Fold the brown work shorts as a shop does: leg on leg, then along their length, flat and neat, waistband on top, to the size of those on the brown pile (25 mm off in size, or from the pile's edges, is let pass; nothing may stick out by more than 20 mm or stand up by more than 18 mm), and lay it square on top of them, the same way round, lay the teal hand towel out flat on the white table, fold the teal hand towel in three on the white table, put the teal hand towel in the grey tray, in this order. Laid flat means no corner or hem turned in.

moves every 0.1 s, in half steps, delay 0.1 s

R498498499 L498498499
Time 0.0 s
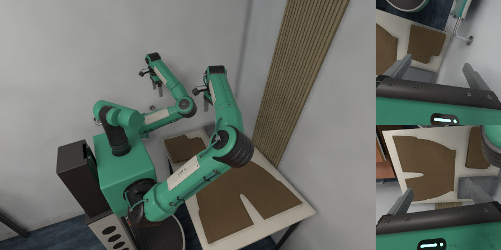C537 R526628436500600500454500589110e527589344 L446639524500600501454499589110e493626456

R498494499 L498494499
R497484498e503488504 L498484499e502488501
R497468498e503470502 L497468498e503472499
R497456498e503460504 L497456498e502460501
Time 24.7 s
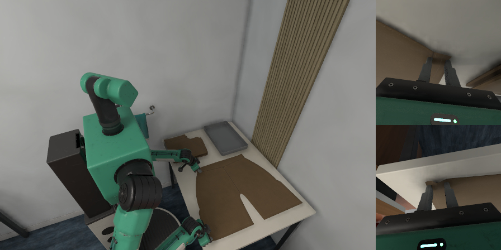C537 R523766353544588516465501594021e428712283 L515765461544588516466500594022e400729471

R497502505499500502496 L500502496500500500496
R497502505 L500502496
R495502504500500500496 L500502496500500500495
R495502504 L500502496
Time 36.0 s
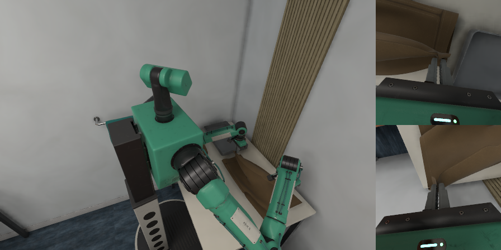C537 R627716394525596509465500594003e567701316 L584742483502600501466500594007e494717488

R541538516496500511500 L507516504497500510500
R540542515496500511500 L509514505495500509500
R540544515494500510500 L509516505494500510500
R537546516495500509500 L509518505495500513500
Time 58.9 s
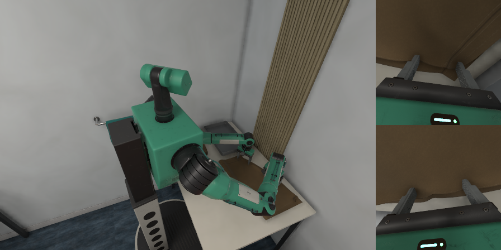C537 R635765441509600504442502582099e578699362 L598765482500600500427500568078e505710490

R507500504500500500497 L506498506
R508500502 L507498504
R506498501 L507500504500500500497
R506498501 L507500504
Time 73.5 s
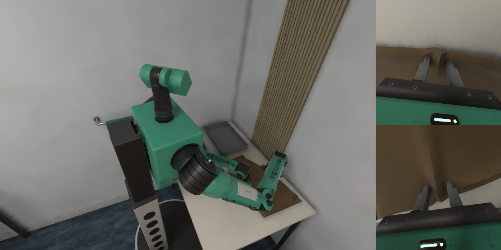C537 R636766442504600502465500594035e577699367 L586765424524597509466500594035e495720471

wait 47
R498502499500500500494 L497504501500500500495
hold
hold
L497504501500500500497
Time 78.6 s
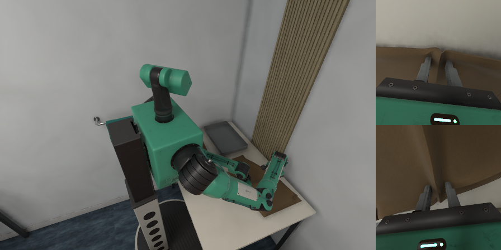C537 R636766442504600502465500594029e577699367 L586765424524597509466500594031e495720471

hold
hold
R498502499498502499495 L496504503500500500497
hold
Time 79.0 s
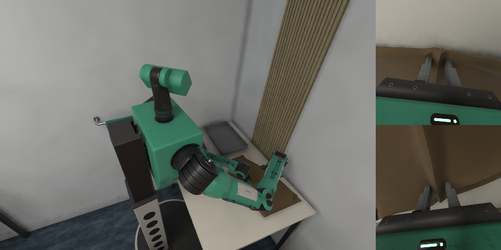C537 R636766442504600502465500594029e577699367 L586765424524597509466500594026e495720471

R497502501500500500500 L497504501500500500497
hold
R498502499500500500495 L497504501499500502497
hold
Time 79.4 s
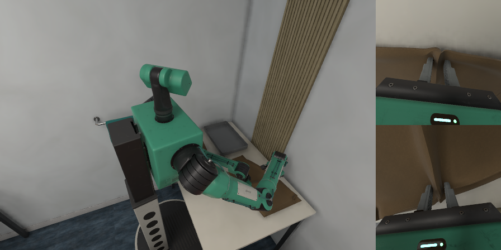C537 R636766442504600502466500594020e577699367 L586765424524597509466500594021e495720471

L497504501500500500497
hold
R498502499500500500493 L497504501500500500495
hold
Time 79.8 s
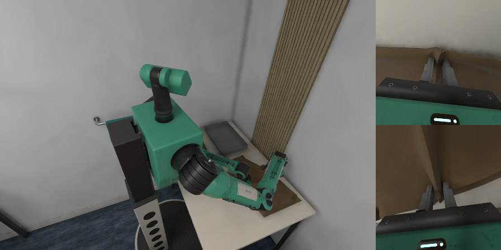C537 R636766442504600502466500594014e577699367 L586765424524597509466500594015e495720471

hold
hold
R498502499500500500493 L496504500500500500493
R497502501500500500493 L496504500500500500493
R497502501
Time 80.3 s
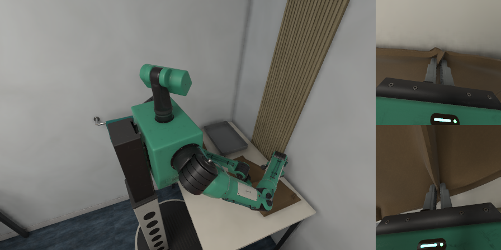C537 R636766442504600502466500594009e577699367 L586765424525597509466500594009e495720471

hold
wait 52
R497496501 L497498501
R497488501 L497490501
R499480502 L497482501
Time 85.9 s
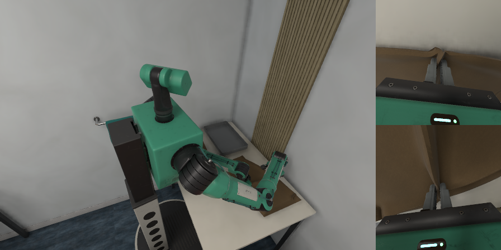C537 R636765442504600502465500594009e577699367 L586765424525597509466500594009e495720471

R499474502 L496478503
R496472503 L496474503
R496470503 L496470503
R498468503e512488500 L496466503
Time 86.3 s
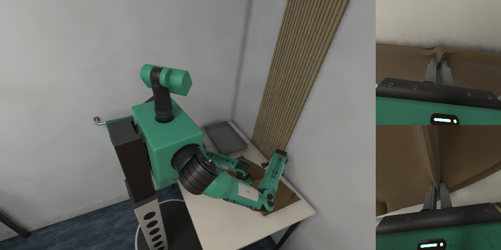C537 R636760443504600502465500594008e578699366 L585760424524597509466500594009e495720471

R498466503 L496466503e512492507
R495462504 L498464503502500501500e514490508
R493460508503500499500 L494462506503500502500
R492460509504500500500 L492462507503500502500
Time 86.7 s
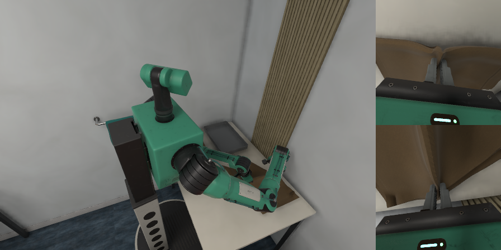C537 R636753443504600502465499594008e580697365 L585753425524597510466499594009e497718473

R493462508503500502500 L493462508503500502500
R493462508503500502500 L493462508503500502500
R491464509503500502500 L491464509
R492466507 L491466509502500501500
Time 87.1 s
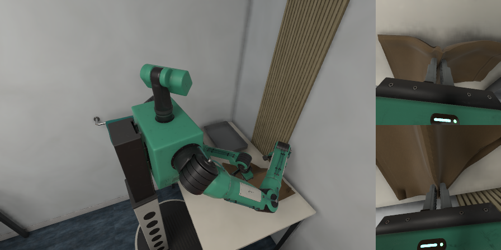C537 R634745445503600505465496594008e581696364 L584745426523597512465496594008e499717473

R493470508502500501500 L493470508503500502500
R495482504 L495482504
hold
hold
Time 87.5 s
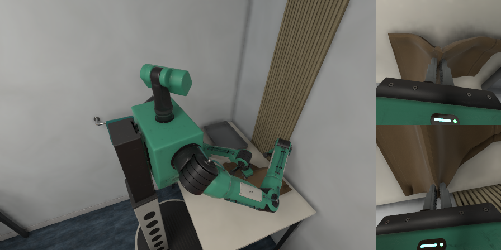C537 R634740446502600507465495594008e582695364 L583740428522597514466494594008e501716474

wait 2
R497492501 L497494501
R497482501e503482504 L497482501e503484504
R497466501e503464504 L497466501e503466504
R497452501e503456504 L497454501e501456503
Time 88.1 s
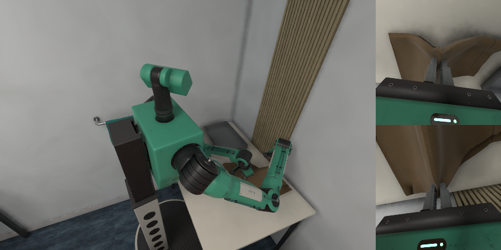C537 R634739446502600506465495594008e582693364 L583739428522597514465494594008e501715474

R497444501e503454504 L496446500e504456500
R497450501e502456505 L497450501e504458500
R499454502e502458505 L498454499e502458501
R497460501e500460504 L497460501e500460500
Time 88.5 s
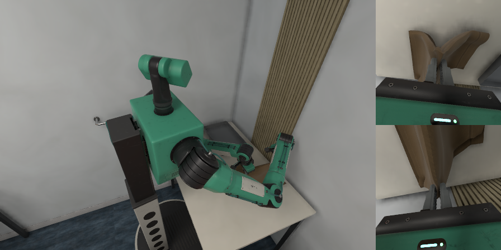C537 R634728446503600507465495594008e583684364 L583728428522597514465494594008e501706474

R497458501e500458504 L497460501e500460500
R497458501e500458504 L497460501e499460502
R497458501e500458504 L497458501e501458503
R497466501e500460504 L497466501e499460502
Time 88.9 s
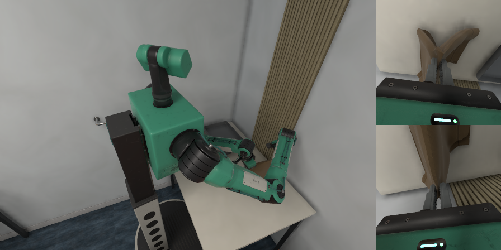C537 R634720446502600507465495594008e582675364 L583720428522597514465494594008e501697474

R497480501e498470503 L497480501e496472503
hold
hold
hold
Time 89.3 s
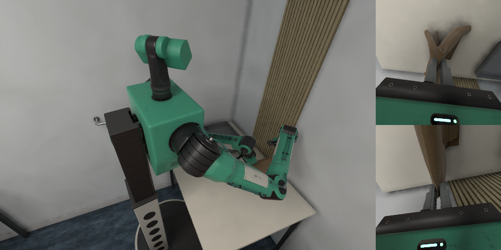C537 R634715446502600507465495594008e582669364 L583715428522597514465494594008e501691474

hold
hold
hold
hold
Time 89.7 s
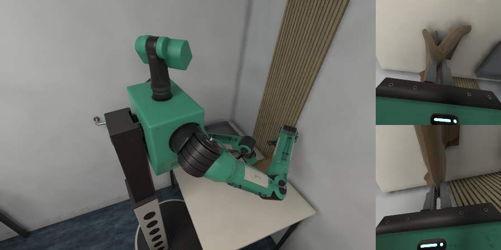C537 R634715446502600507465495594008e582669364 L583715428522597514465494594008e501691474

hold
hold
hold
hold
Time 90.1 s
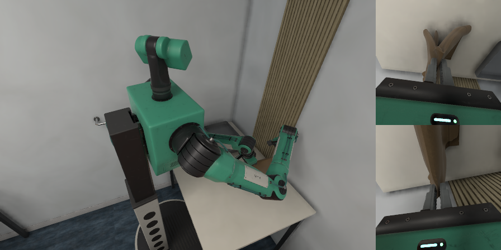C537 R634715446502600507465495594008e582669364 L583715428522597514466494594008e501691474

hold
R494486506501500498500 L493488505
R489476512 L489478512
R484470516502500501500 L486472517501500498500
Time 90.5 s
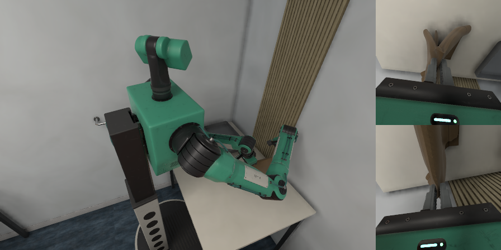C537 R633715447503600507465495594008e582669364 L583715428522597514465494594008e501691474

R483470518502500501500 L483468518503500499500
R483468522 L482466520
R480466523503500499500 L481466522502500501500
R479464525 L479466525502500501500
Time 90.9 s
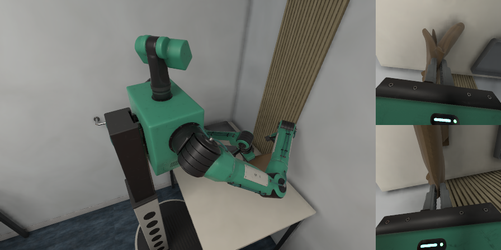C537 R630709451503600508465493594008e583669366 L580708432522596515466494594008e500691477

R478466527502500501500 L478466527502500501500e504492530
R476466530503500502500 L477466528504500500500e525468567
R476466530506500501500 L477466528506500501500e542442597
R475466532506500501500 L475466532507500504500e548428603
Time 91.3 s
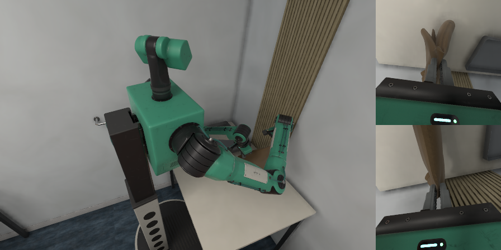C537 R626702456502599510465491593008e583667370 L576701437522596517466492594008e502688485

R473470531508500502500 L473468531507500504500e542428590
R473472531508500502500 L473470531507500504500e531434575
R473472531508500502500 L473472531507500504500e524438564
R473472531506500501500 L473474531505500503500e517444555
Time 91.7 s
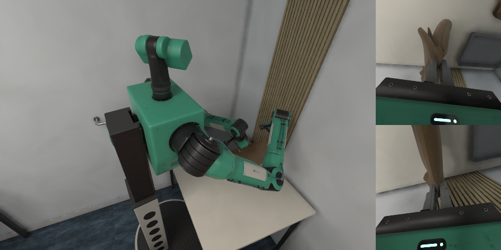C537 R621695463500599516466486593008e582667373 L571695445520595522466486593008e510674505

R476476530505500503500 L474476529505500503500e512450548
R478480527505500503500 L478480527505500503500e510456540
R481484522506500501500 L481484522505500503500e506464531
R489490512 L487488511e503480515
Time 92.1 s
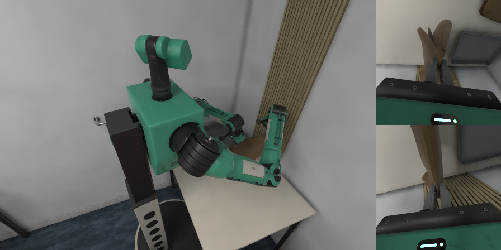C537 R616691470499598520466481592008e581667378 L566691451519595526466481592008e513663516

Le502494505
L498498499
hold
hold
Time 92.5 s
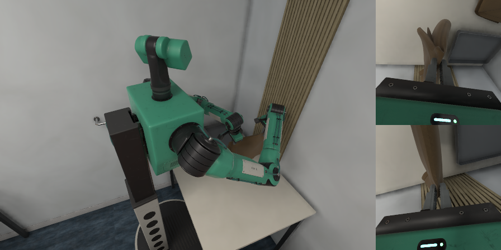C537 R615690471498598521466479592008e581667379 L564690453518594528466480592008e513660518

hold
R497496498 L497496498
L497496496
R497498498
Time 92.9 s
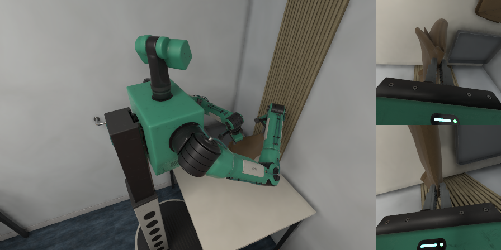C537 R615690471498598521466479592008e581667379 L565690453518594528466480592008e513660518

hold
hold
hold
hold
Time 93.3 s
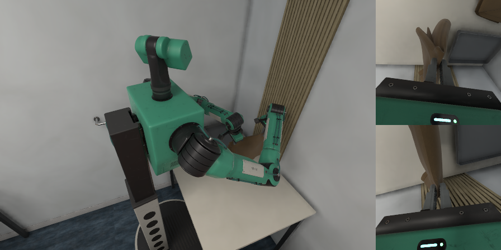C537 R615690471498598521466479592008e581667378 L565690453518594528466480592008e514660517

hold
hold
hold
hold
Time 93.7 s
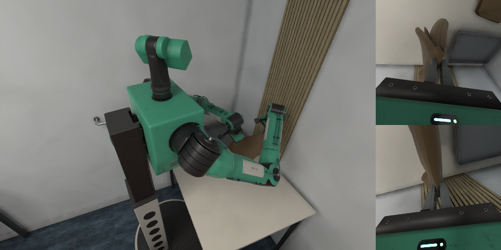C537 R615690471498598521466479592008e581667378 L565690453518594528466480592008e514660518

hold
hold
hold
hold
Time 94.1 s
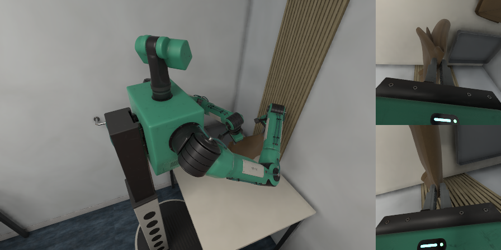C537 R615690471498598521466479592008e581667378 L565690453518594528466480592008e514660518

hold
hold
hold
hold
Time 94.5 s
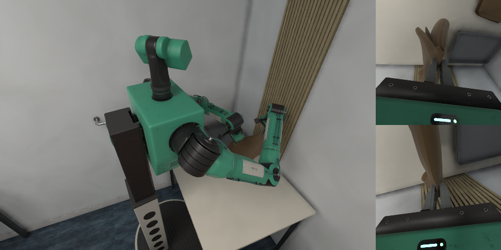C537 R615690471498598521466479592008e581667378 L565690453518594528466480592008e514660518

hold
hold
hold
hold
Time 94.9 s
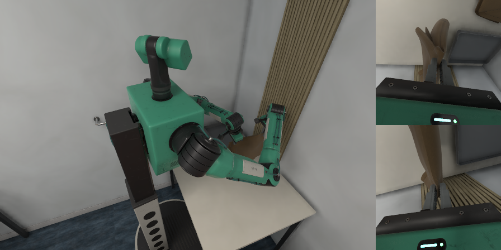C537 R615690471498598521466479592008e581667378 L565690453518594528466480592008e514660518

hold
hold
hold
B499500504
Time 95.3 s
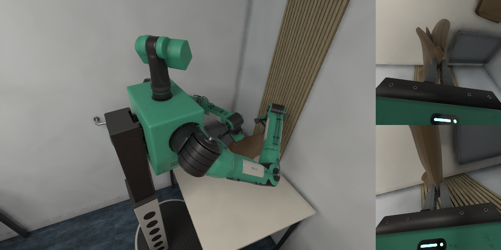C537 R615690471498598521466479592008e581667378 L565690453518594528466480592008e514660518

B497499513
B494499524
B492498535
B489497545
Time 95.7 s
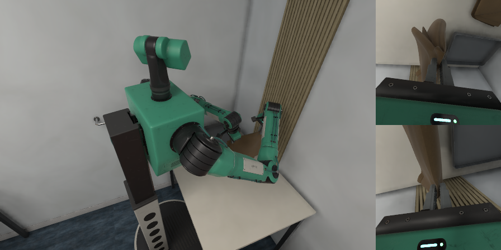C537 R610690478497598521461479590008e581667382 L561690457516594529462479590008e508660519

B487496554
B485496562
B484496569
B483495574
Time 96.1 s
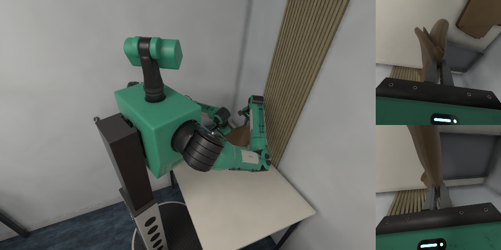C537 R590690498494598521446479582008e578667398 L545690469511594531447480582008e485660521

B482495576
B482495578
B482495578
B482495575
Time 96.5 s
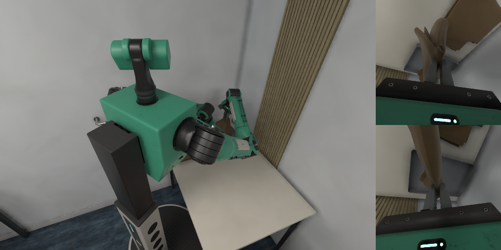C537 R557690520489598518429479567008e570667419 L521690481504594533429480567008e451660518

B483495570
B485495565
B487496557
B488497549
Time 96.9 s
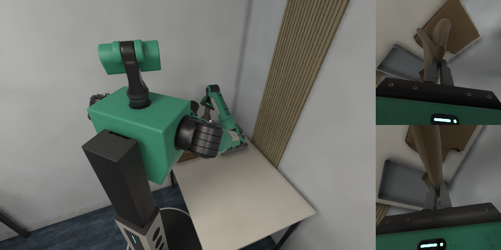C537 R526690532486598516416479551008e558667437 L498689487497594533417480551008e421660507

B491498539
B494499528
B496499516
hold
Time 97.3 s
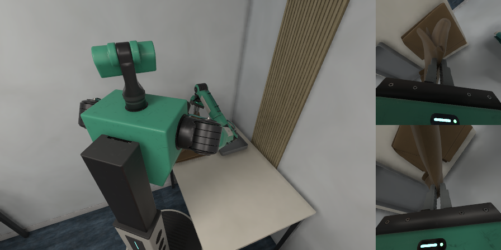C537 R508690536484598514411479542008e550667446 L486689488494594532412480542008e405660499

hold
hold
hold
hold
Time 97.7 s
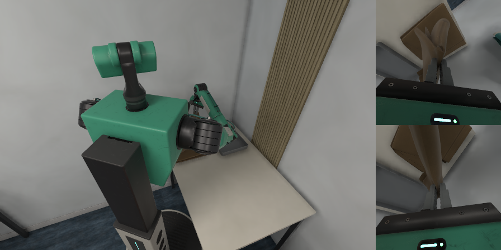C537 R508690536484598514411479541008e549667446 L486690488493594532411479542008e404660498

hold
L499498497
hold
hold
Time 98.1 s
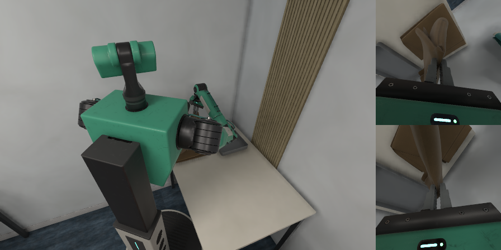C537 R508690536484598514411479541008e549667446 L486690488493594532411480542008e404660498

hold
hold
hold
hold
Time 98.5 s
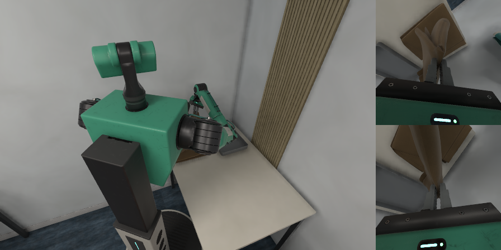C537 R508690536484598514411479541008e549667446 L486690488493594532411480542008e404660498

hold
hold
hold
hold
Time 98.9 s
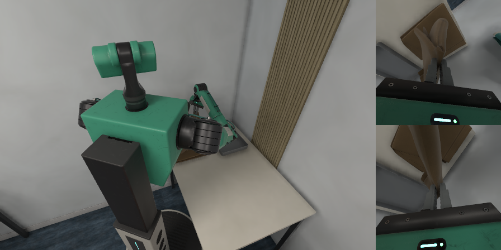C537 R508690536484598514411479541008e549667446 L486690488493594532411480542008e404660498

hold
hold
hold
hold
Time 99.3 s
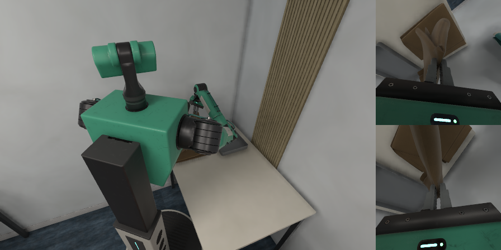C537 R508690536484598514411479541008e549667446 L486690488493594532411480542008e404660498

hold
hold
hold
hold
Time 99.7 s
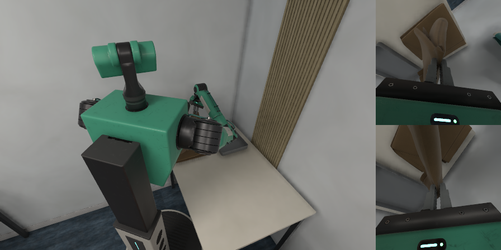C537 R508690536484598514411479541008e549667446 L486690488493594532411480542008e404660498

hold
hold
hold
hold
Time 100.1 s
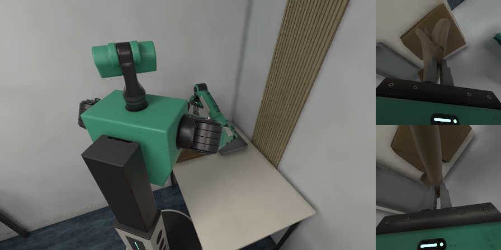C537 R508690536484598514411479541008e549667446 L486690488493594532411480542008e404660498

hold
hold
hold
hold
